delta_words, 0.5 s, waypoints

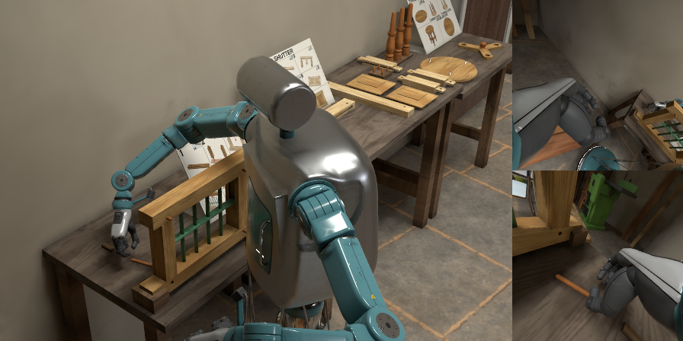R -382 1347 1716, 27 96 -10, -37 1 -93, 9, tips 17 30 106, 18 64 108, 7 44 74. L -94 1013 1044, -4 44 90, 88 -41 24, 9, tips 18 -30 106, 18 -64 108, 6 -44 74. Base. Camera 1387, 0 52 85, 100 0 0

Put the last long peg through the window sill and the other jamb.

R down 5 away 7 cw 2 open 1t500500500i500501500m500500500 L close 1t500500500i500500500m500500500
